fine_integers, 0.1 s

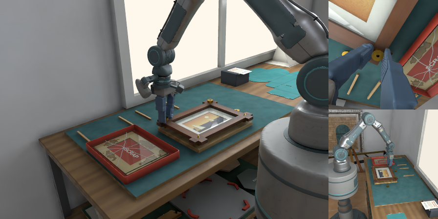R 502 249 71, -2 5 -100, -41 91 5, 23. Base. Camera -416 672 557, 83 -39 -40, -45 -89 -6
50204,24945,7058,6609,-30565,-834,2286,0,0,0

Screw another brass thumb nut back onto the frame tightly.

50770,25050,7015,-1397,-31370,-847,1417,-3,1,1
